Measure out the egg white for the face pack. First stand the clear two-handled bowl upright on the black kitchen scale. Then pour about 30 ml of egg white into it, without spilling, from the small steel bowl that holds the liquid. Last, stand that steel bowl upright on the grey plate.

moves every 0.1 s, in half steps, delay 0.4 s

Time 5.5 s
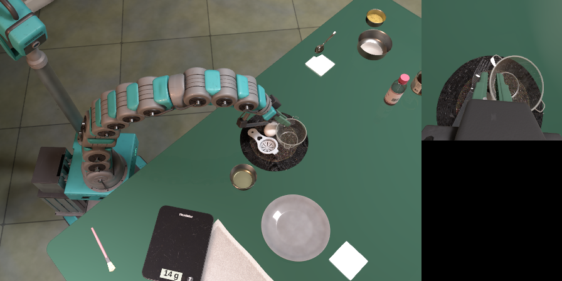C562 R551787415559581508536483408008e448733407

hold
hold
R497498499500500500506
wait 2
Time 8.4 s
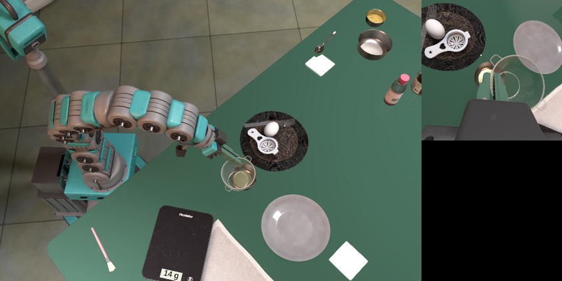C562 R508768370559580492509483402005e407721387

R424514422500514500500e441514467
R428520426499514503500e447516469
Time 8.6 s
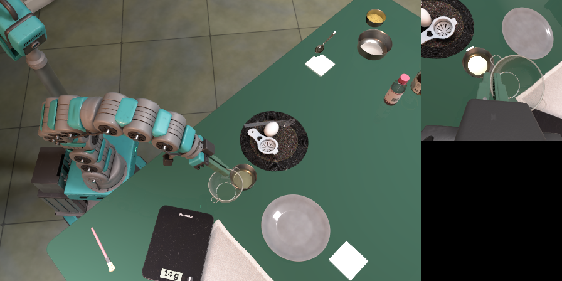C562 R499768362559580488504483402005e399721384

R439524436499512503500e457514479
R449524449498510501500
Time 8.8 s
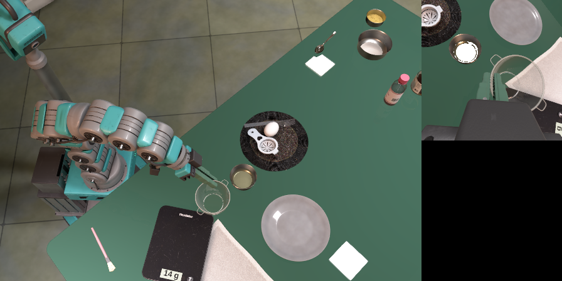C562 R493768355558581486500483401005e393721381

R465518465498508501500
R481510479
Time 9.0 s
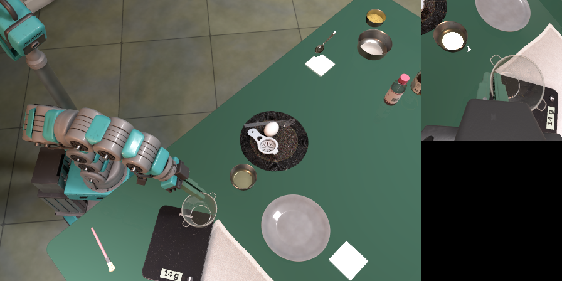C562 R482769344557580482493483402005e386723378

R492506491
hold
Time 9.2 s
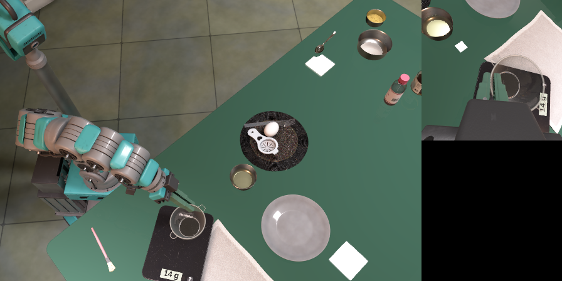C562 R475772337556581480488483402005e381724375

hold
hold
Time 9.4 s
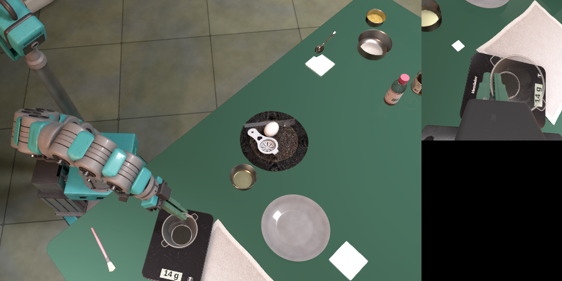C562 R471775333555580478485483403005e378726374

R500498500
hold
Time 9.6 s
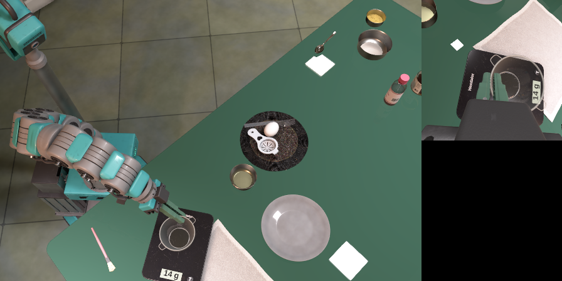C562 R470775332555581477485482403005e377726373

R500504500
R500512500
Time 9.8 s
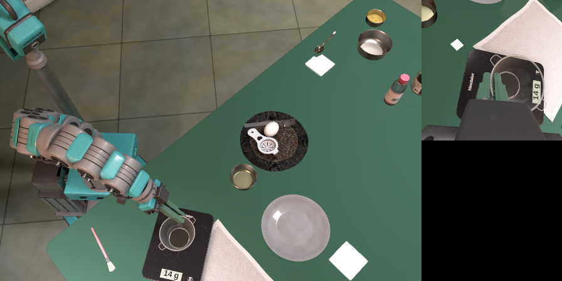C562 R470775332554581477485482403005e377726374

R500520500
R500524500
R500524500
R500522500
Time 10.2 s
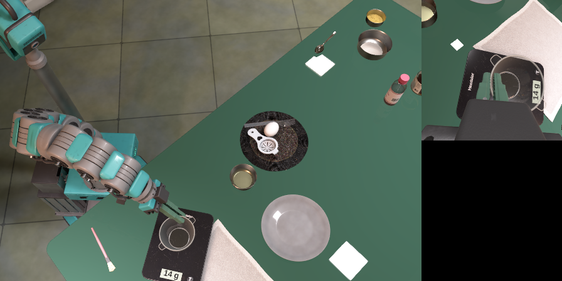C562 R470775332555581477485482403005e377726373

R501514502
R500506500500500500517
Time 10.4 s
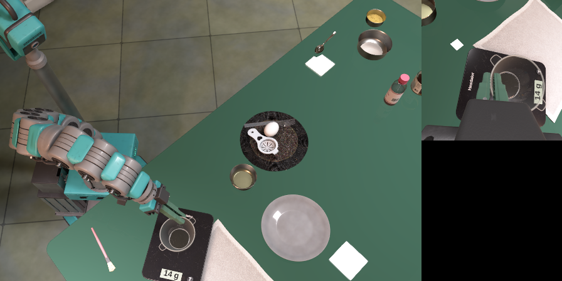C562 R470778332555581477485482403005e376727373

hold
R500500500
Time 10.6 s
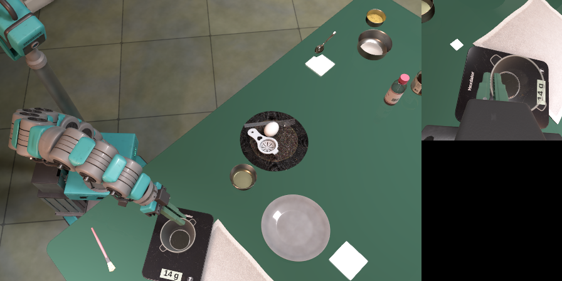C562 R470781332555580477485482403005e376728373

hold
hold
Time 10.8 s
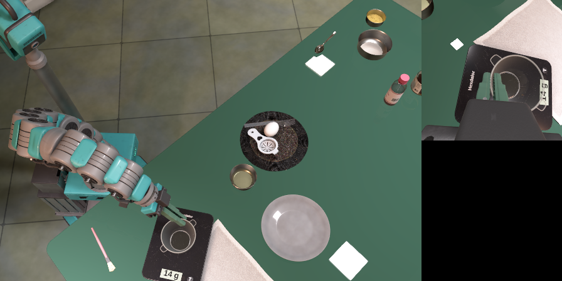C562 R470782332555581477485482403005e376728373

hold
hold
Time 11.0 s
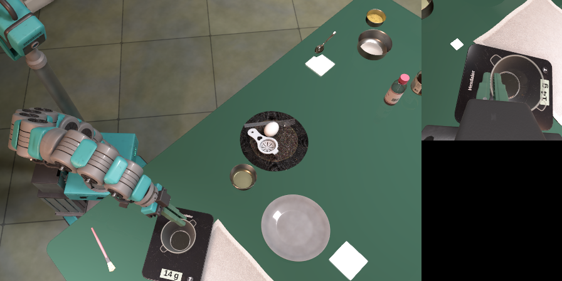C562 R470783332555581477485483403005e376729373

hold
hold
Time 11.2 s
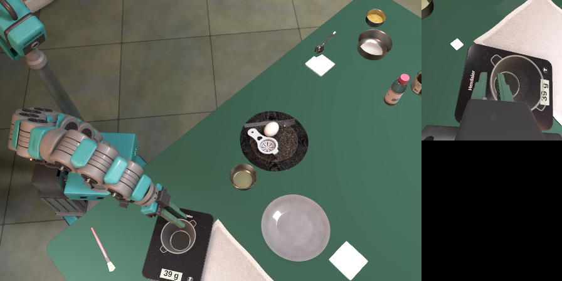C562 R470783332555581477485482403020e376729373

hold
R503502501
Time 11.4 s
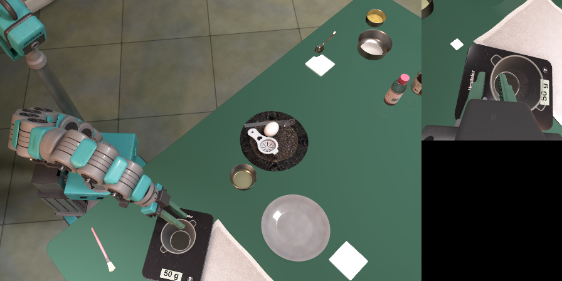C562 R470783332555581477485482403022e376729373

hold
hold
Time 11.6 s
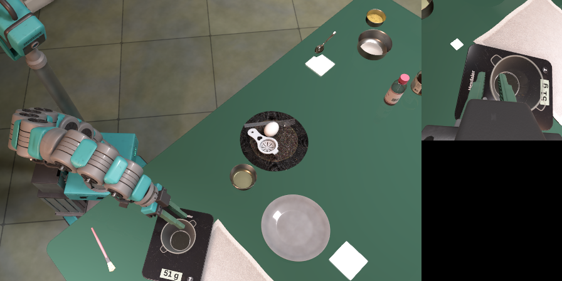C562 R470783332555581477485482403022e376729373

R500498500
hold
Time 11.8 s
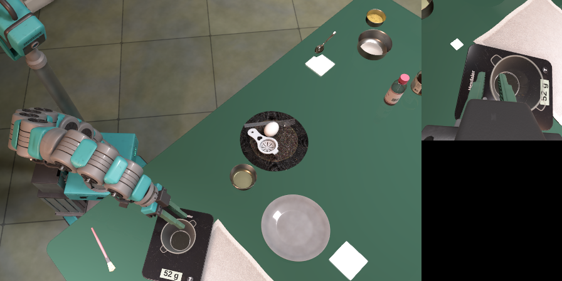C562 R470783332555581477485482403022e376729373

hold
R498494501
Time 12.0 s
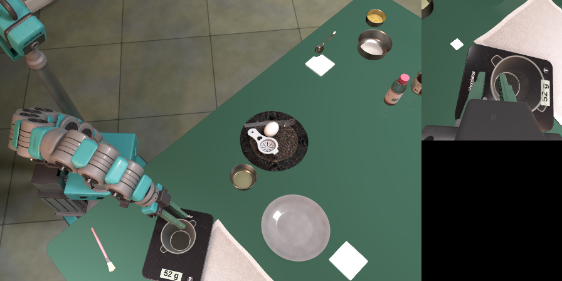C562 R470783332555581477485482403022e376729373

R497488502
R493476504
R491466508
R496462516
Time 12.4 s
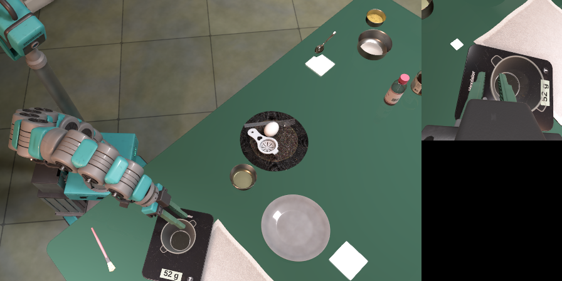C562 R470783332555581477485482403022e376729373

R505462525503500501503
R523466535502500499500
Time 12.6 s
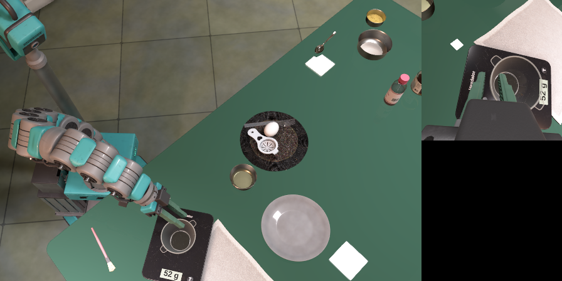C562 R470782332555580477485482403022e376728373

R539476549500498500504
R557490564500498500500
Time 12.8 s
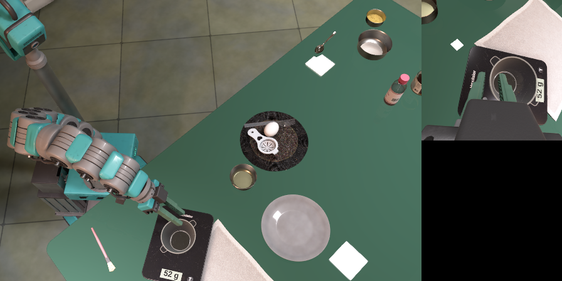C562 R468777333555580477485482403022e375727374

R568500571501498497500
R575504576
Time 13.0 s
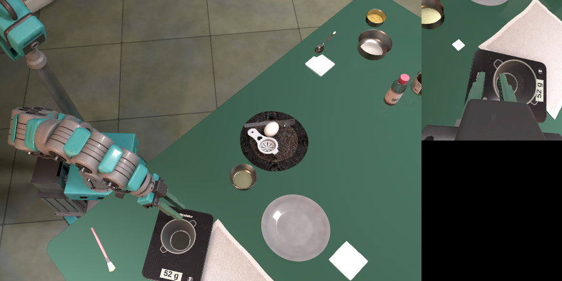C562 R469772336555581478485483403022e376725376

R576506578501496497500
R576512578501496497500
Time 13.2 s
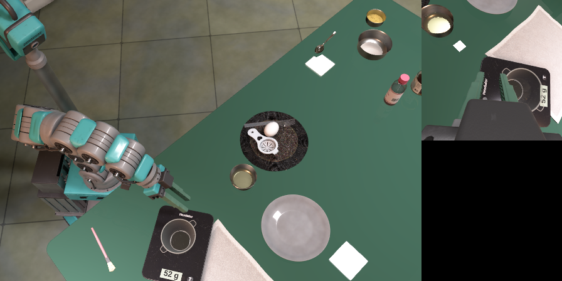C562 R474770342555581478486483403026e379723379

R574518574
R572522571502498496500
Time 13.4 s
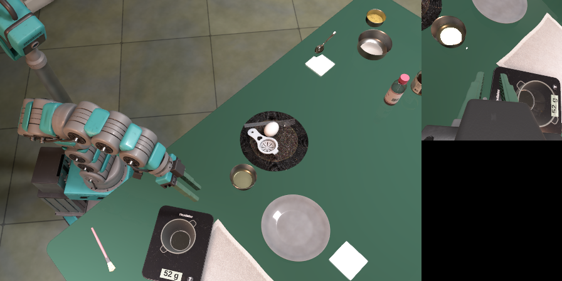C562 R482771350555580478486483402026e384721383

R568524567
R556524555501496497500
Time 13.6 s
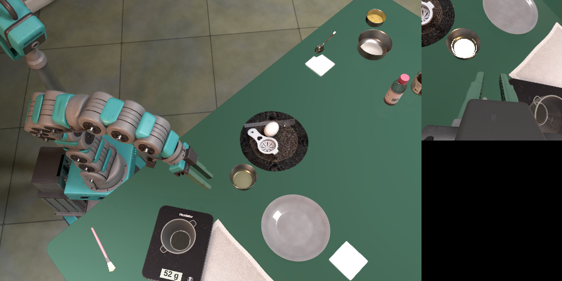C562 R491772359556580479487483402026e391720388

R543522542501496497500
R528514528
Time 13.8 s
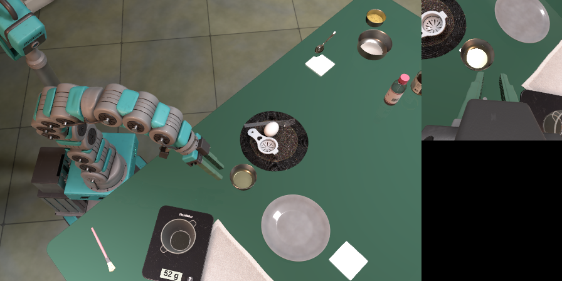C562 R499774367556580479487483402026e398720393

R515506514
R506500506
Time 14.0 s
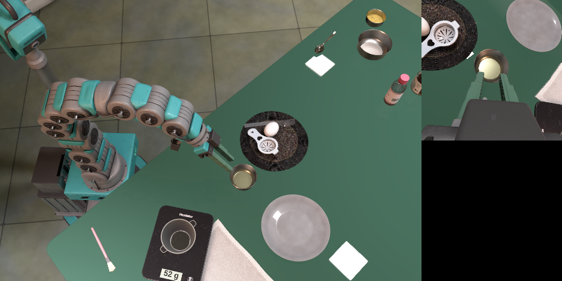C562 R504776373557580480487484402026e404721397

hold
hold
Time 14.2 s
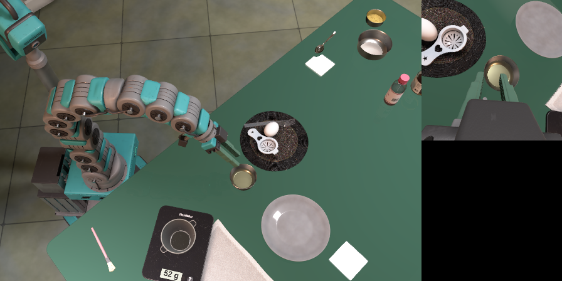C562 R510779379558579481489484402026e409721400

R499498498
hold
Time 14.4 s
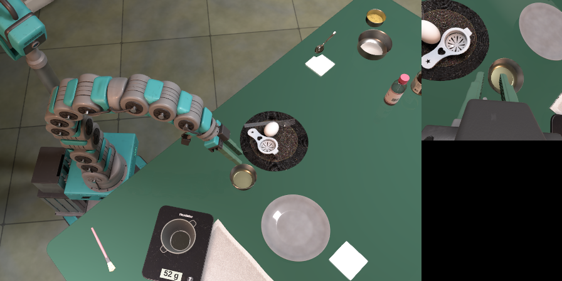C562 R512780380558579481489484402026e410722401

hold
hold
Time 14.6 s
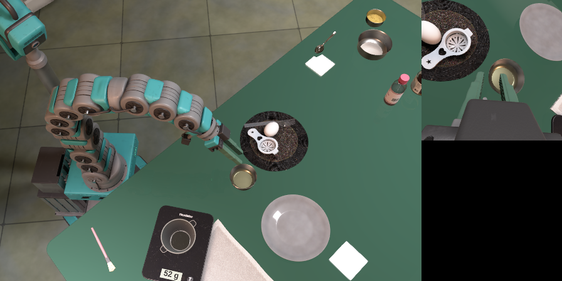C562 R512780380558579481489484402026e410722401

R498498497
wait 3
R499504498
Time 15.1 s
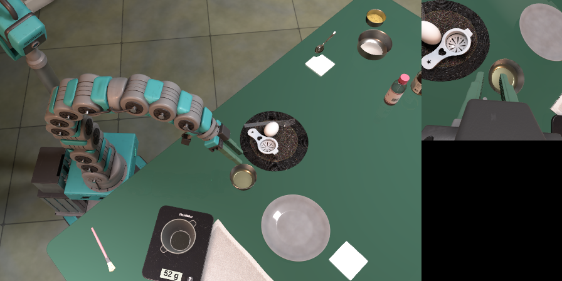C562 R512780380558579481489484402026e410722401

R501512497
R505520497
R507528496
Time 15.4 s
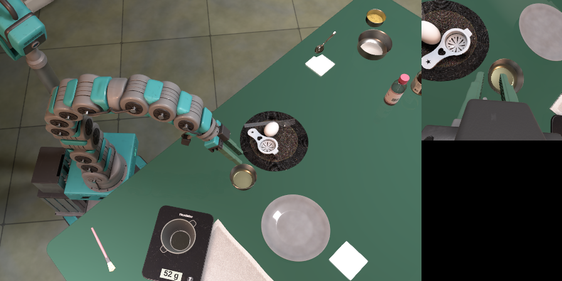C562 R512780380558579481489484402026e410722401

R510536494
R512538493
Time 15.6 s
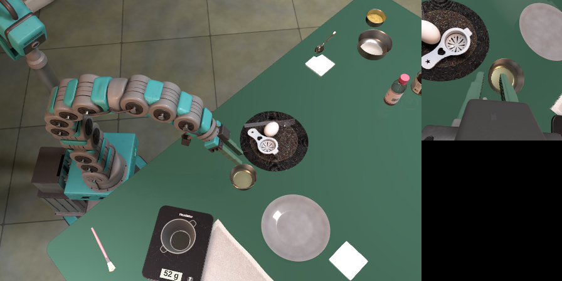C562 R512781380558579481489484402026e410722401

R512532493
R509522495
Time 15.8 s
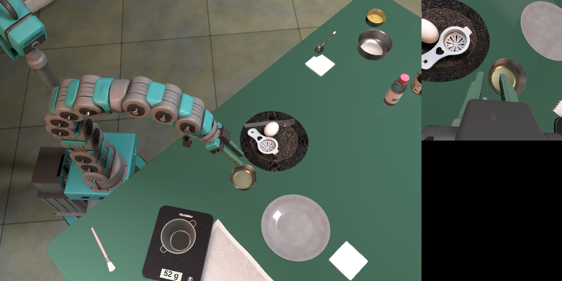C562 R513783380558579481489484402026e411723401

R505512497
R503506498
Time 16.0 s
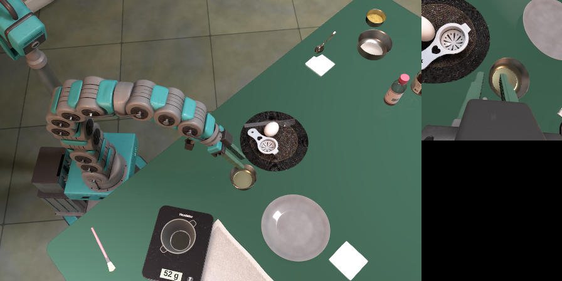C562 R514787379558579481489484402026e413724401

R502502499
R500500500500500500474
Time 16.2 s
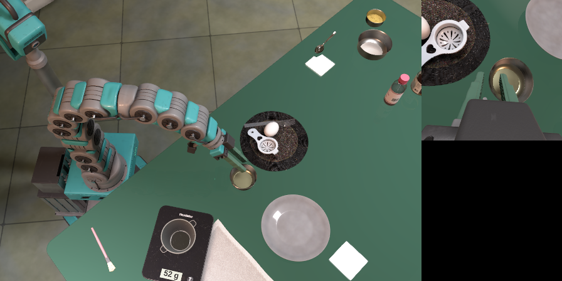C562 R515791378558579481489484402026e414725400

hold
R499498498
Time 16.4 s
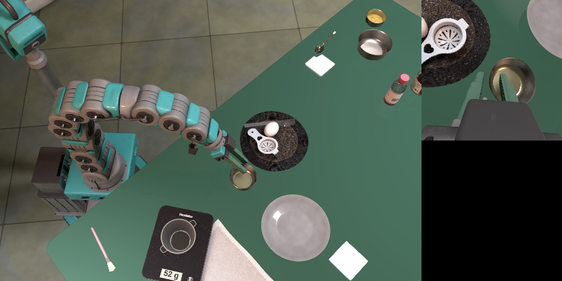C562 R516792378558579481489484402026e415726400

hold
hold
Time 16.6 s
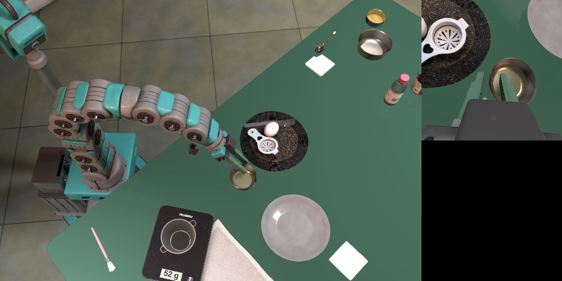C562 R516792378558579481489484402026e416726400

hold
hold
hold
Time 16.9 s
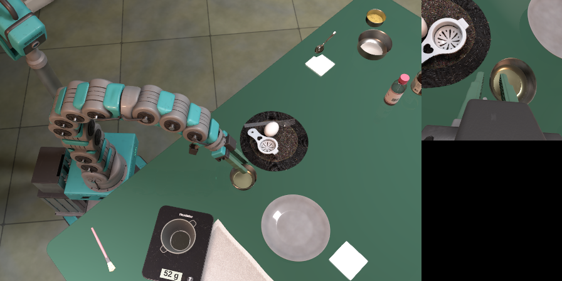C562 R516792378558579481489484402026e416726400

hold
hold
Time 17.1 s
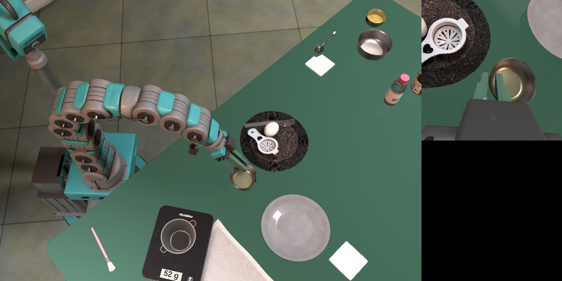C562 R516792378558579481489484402006e416726400

R499492498
R499486498
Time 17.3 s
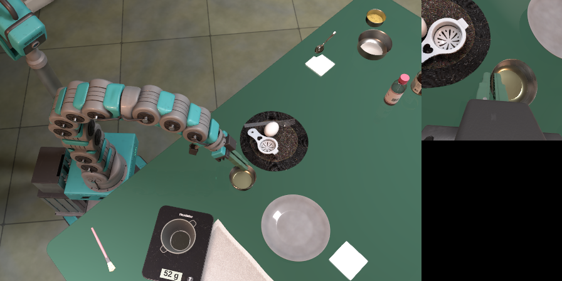C562 R516792378558579481489484402005e416726400

R496476498
R492468495500502500500
R485456486500506500500
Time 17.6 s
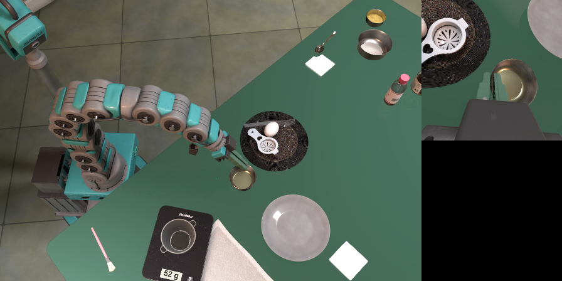C562 R516792378558579481489484402005e416726400

R479448476500510500500
R471440463499514498500
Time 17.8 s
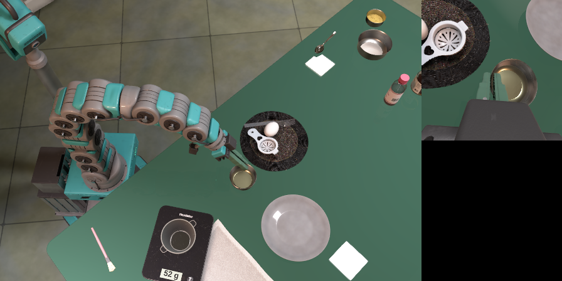C562 R516791378558579481489485402005e416725400

R461440453502516499500
R453446444503520498500
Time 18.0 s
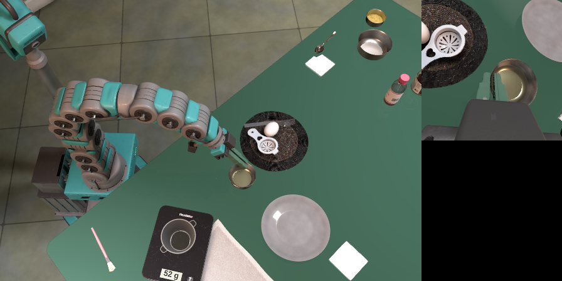C562 R515787377558579480488485402005e415724400

R446456437505524497500
R441464432509524495500
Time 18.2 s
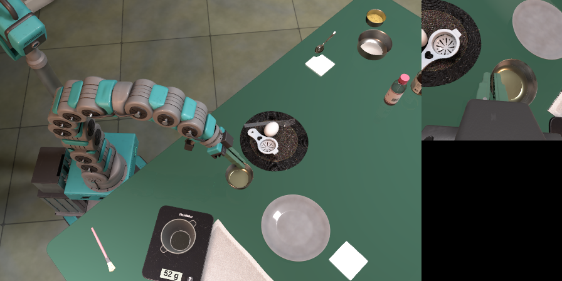C562 R513780374557579478484485403005e413723400

R441472432513524495500
R441482432515526494500
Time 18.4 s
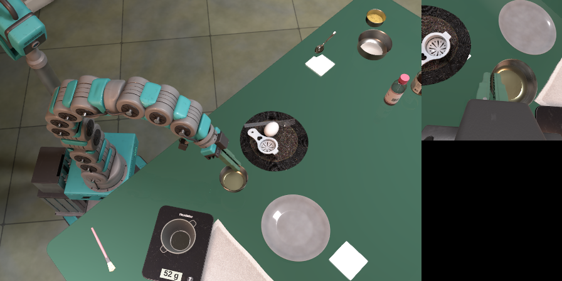C562 R510776370556579476479485403005e410721399

R441490432517526493500
R443494436517524493500
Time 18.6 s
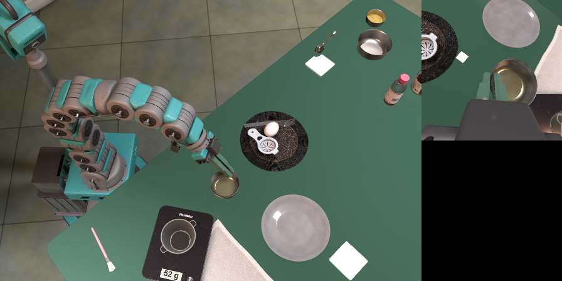C562 R504771364555579473471488405005e406719398

R448494440515522491500
R456494449512520493500
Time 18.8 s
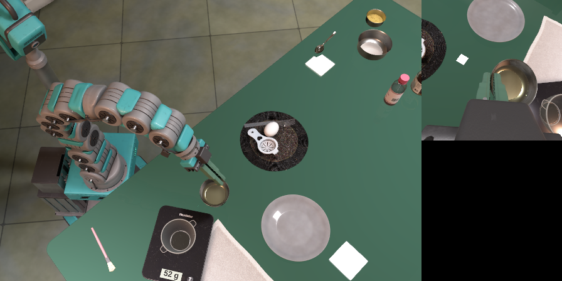C562 R496767354554579472460495409005e402719394

R466494462509514495500
R479494476507510496500
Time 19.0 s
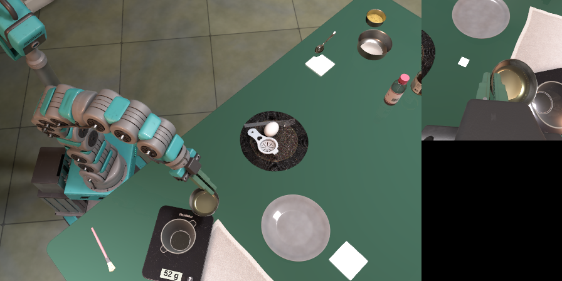C562 R490766347554579472451502413005e397719391

R486496485503506498500
R493498492
